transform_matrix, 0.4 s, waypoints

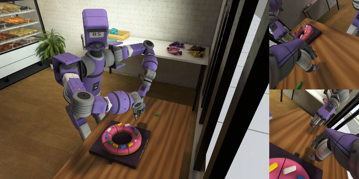R 388 29 101, -1 -1 -100, -28 96 -1, 23, tips 15 28 125, 24 66 125, 6 66 126, -10 40 66. L 293 185 78, 0 -2 -100, -15 99 -2, 23, tips 15 -28 124, 24 -66 126, 7 -66 126, -10 -40 66. Base. Camera 924 -733 855, -51 69 -51, 79 61 3
right matrix: -0.960 -0.279 -0.011 0.388 -0.279 0.960 -0.008 0.029 0.013 -0.005 -1.000 0.101; gripper: 0.023; thumb: 0.015 0.028 0.125; index: 0.024 0.066 0.125; middle: 0.006 0.066 0.126; ring: -0.010 0.040 0.066
left matrix: -0.989 -0.148 -0.004 0.293 -0.148 0.989 -0.017 0.185 0.006 -0.016 -1.000 0.078; gripper: 0.023; thumb: 0.015 -0.028 0.124; index: 0.024 -0.066 0.126; middle: 0.007 -0.066 0.126; ring: -0.010 -0.040 0.066
base: 0.000 0.000 0.000

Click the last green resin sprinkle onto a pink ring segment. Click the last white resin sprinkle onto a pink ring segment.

right matrix: -0.847 -0.532 -0.002 0.419 -0.532 0.847 0.002 0.194 0.001 0.002 -1.000 0.074; gripper: 0.024; thumb: 0.015 0.027 0.125
left matrix: -0.971 -0.240 -0.007 0.221 -0.240 0.971 -0.003 0.317 0.007 -0.001 -1.000 0.056; gripper: 0.024; index: 0.024 -0.067 0.126; ring: -0.010 -0.041 0.065
